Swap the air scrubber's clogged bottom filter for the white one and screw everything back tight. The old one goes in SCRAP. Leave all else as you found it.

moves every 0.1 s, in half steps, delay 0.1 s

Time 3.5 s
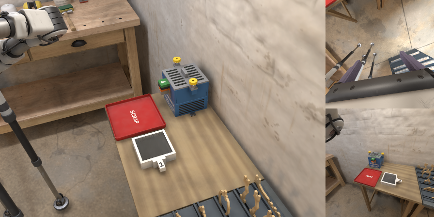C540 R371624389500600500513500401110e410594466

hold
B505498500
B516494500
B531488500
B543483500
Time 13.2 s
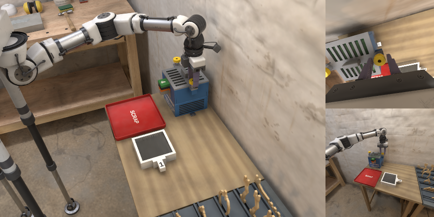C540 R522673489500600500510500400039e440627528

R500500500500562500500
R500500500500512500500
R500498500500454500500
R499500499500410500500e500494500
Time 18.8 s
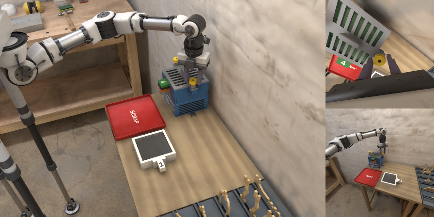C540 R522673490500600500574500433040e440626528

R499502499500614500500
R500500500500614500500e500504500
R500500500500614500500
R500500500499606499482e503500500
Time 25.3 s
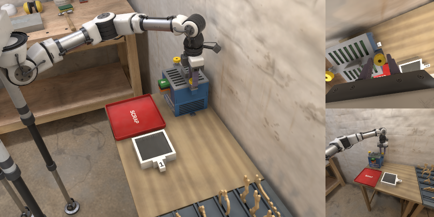C540 R522672490500600500500500400039e440627528

R500500500500512500500
R500500500500452500500e501494499
R500500500501410501500
R500500500501390501500e499492499
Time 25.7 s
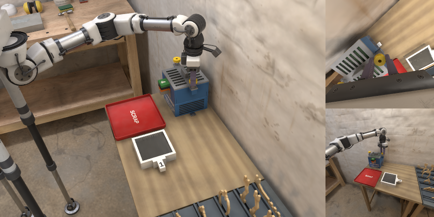C540 R522672490500600500506500400031e440627528

R500500500500386500500
R500498500500386500500e500492500
R500498500501386501500
R500498500501386501500e500494497
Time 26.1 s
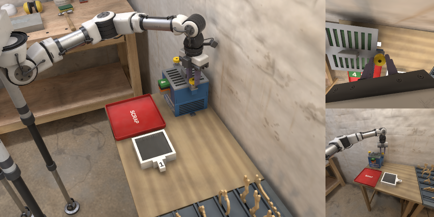C540 R522672490500600500577499437031e440626528

R500498500501386501500
R500498500501386501500e502490496
R500498500500386503500
R500498500500386503500e502492496
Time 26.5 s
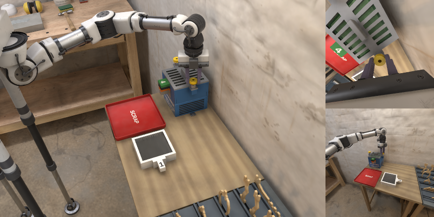C540 R522672490501600500599499514031e440625528

R500498500500392503500
R500498500499432501500
R500498500499474501500
hold
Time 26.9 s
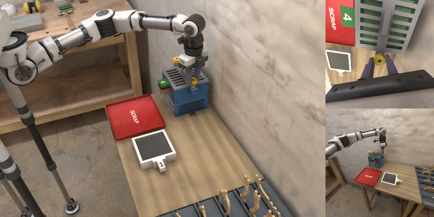C540 R522672490500600500573500569031e440624528

hold
R500500500500504500510
R500500500500514500508
R500500500499552501500e499494499
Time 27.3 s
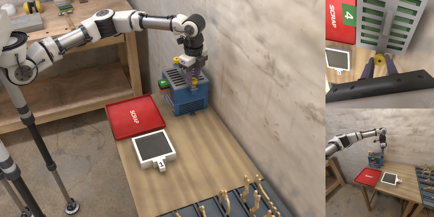C540 R522672490501600500574499568031e440624528

R500500500499592501500
R500500500500610500500
R500500497500614500500e500508500
R500500500500614500500
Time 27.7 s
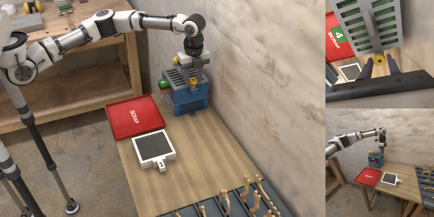C540 R522672490500600500600500499039e440625528

R500498500500614500500e501504499
R500500500500614500500
R500500500500614500500e500502500
R500500500500614500500
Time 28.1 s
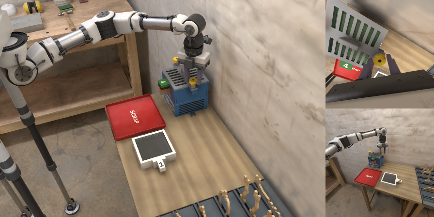C540 R522672490500600500566500425039e440626528

R500500500500614500500
R500502500500614500500e500504500
R500500500500606500483
R500498500500564500500
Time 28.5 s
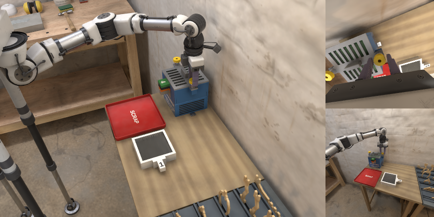C540 R522672490500600500500500400039e440627528

R500500500500510500500
R500500500500452500500e500494500
R500500500500410500500
R500500500500390500500e500494500
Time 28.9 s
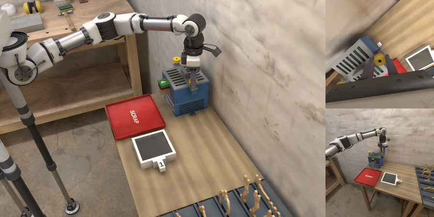C540 R522672490500600500516500401031e440627528

R500500500500386500500
R500500500500386500500e500494500
R500500500500386500500
R500500500500386500500e501492499
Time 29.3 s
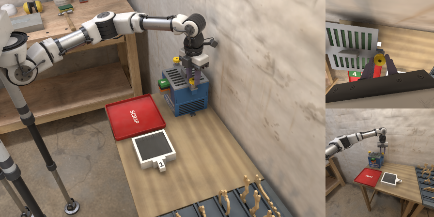C540 R522672490500600500577500437031e440626528

R500500500501386501500
R500500500500386500500e501492499
R500500500499386501500
R500500500499386501500e503492497
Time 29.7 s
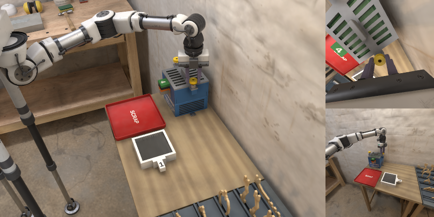C540 R522672490501600500599500515031e440625528

R500500500499394501510
R500500500499436501508
R500500500499488501500
R500500500499546501500e504498496
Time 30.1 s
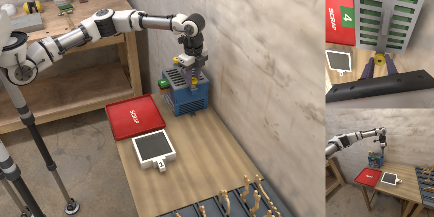C540 R522672490501600500574500567035e440624528

R500502500500590500500
R499500499500610500500
R499500499500614500500e500504500
R501500499500614500500
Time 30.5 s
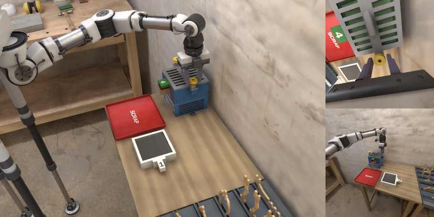C540 R521672490500600500600500510039e440625528

R500500500500614500500
R500500500500614500500e500502500
R500500500500614500500
R500500500500614500500
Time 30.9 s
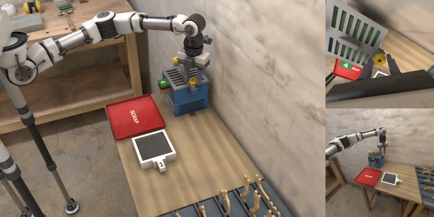C540 R522672490500600500574500433039e440626528

R500500500500614500500e500504500
R500500500500614500500
R500500500500606500483
R500500500500564500500
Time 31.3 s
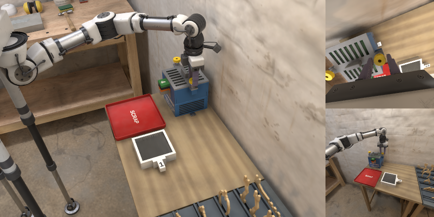C540 R522672490500600500500500400039e440628528

R501500501500512500500e496494501
R500500500500452500500
R500500500500408500500
R500500500500390500500e499494501
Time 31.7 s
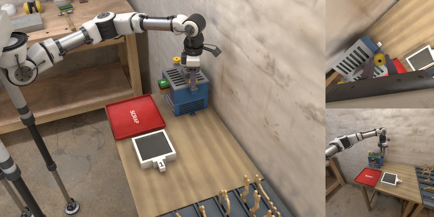C540 R522672490500600500506500400031e440627528

R500500500500386500500
R500500500500386500500e500492500
R500500500500386500500
R500500500500386500500e500494500
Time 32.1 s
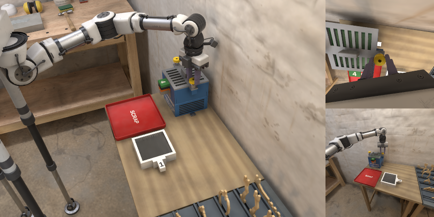C540 R522672490500600500577500437031e440626528

R500500500501386501500
R500500500501386501500e500492497
R500500500500386500500
R500500500499386501500e501492499
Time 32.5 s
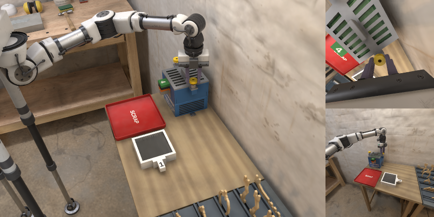C540 R522672490501600500597499525031e440625528

R500500500500394503500
R500500500499432501500
R500500500499474501500
hold
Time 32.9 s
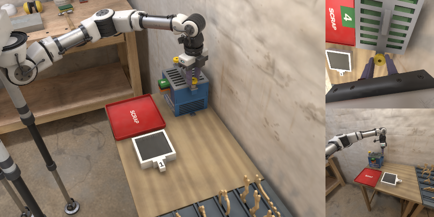C540 R522672490500600500573500569031e440624528

hold
R500500500500504500510
R500500500500514500508
R500500500499552501500e503500497
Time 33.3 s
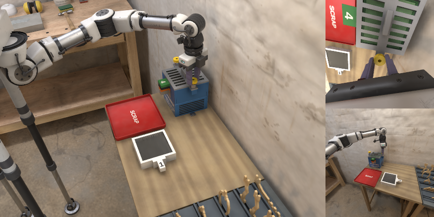C540 R522672490500600500575500566031e440624528

R500500500499590501500
R500500500500610500500e501504499
R500500500500614500500
R500500500500614500500e500502500
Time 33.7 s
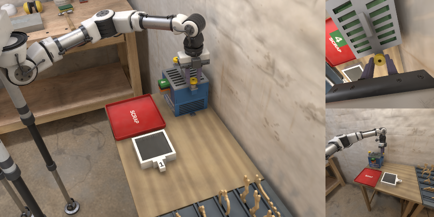C540 R522672490500600500600500499036e440625528

R500500500500614500500
R500498500500614500500
R499500499500614500500e500502500
R500502500500614500500
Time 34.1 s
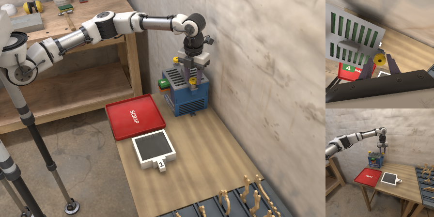C540 R522672490500600500567500425039e440626528

R500500500500614500500
R500500500500614500500e500502500
R500500500500606500483
R500500500500564500500
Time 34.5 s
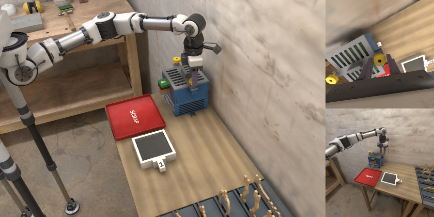C540 R522672490500600500492500400039e440627528

R500500500500512500500
R500500500500452500500
R500500500500410500500e500494500
R500500500500390500500
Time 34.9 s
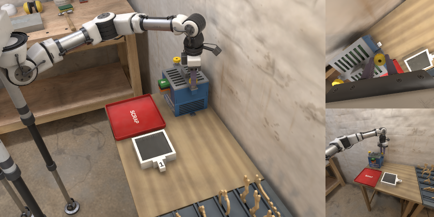C540 R522672490500600500526500403030e440627528

R500500500500386500500e500494500
R500500500500386500500
R500500500500386500490e501492499
R500500500499386501500
